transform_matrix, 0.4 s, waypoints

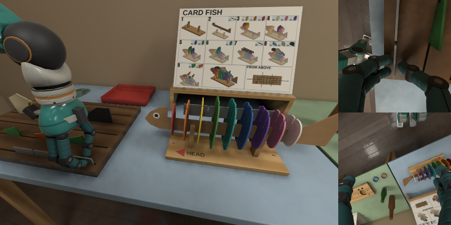R 316 -196 485, 0 0 -100, 0 100 0, 126, tips 0 -75 146, 12 74 147, -12 74 147. L 264 340 21, -5 -3 -100, 93 37 -6, 10, tips 0 14 145, 12 -13 146, -12 -13 146. Base. Head 32 32. Camera 184 47 284, 72 44 -53, 52 -85 0
right matrix: -1.000 0.001 0.005 0.316 0.001 1.000 -0.001 -0.196 -0.005 -0.001 -1.000 0.485; gripper: 0.126; thumb: 0.000 -0.075 0.146; index: 0.012 0.074 0.147; middle: -0.012 0.074 0.147
left matrix: -0.372 0.926 -0.055 0.264 0.928 0.372 -0.026 0.340 -0.003 -0.060 -0.998 0.021; gripper: 0.010; thumb: 0.000 0.014 0.145; index: 0.012 -0.013 0.146; middle: -0.012 -0.013 0.146
base: 0.000 0.000 0.000
head: 0.552 0.560

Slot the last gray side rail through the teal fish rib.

right matrix: -1.000 0.001 0.004 0.317 0.001 1.000 -0.001 -0.196 -0.004 -0.001 -1.000 0.484
left matrix: -0.372 0.927 -0.055 0.264 0.928 0.371 -0.026 0.340 -0.003 -0.060 -0.998 0.021; gripper: 0.000; thumb: 0.000 0.007 0.145; index: 0.012 -0.005 0.147; middle: -0.012 -0.006 0.146
head: 0.550 0.558
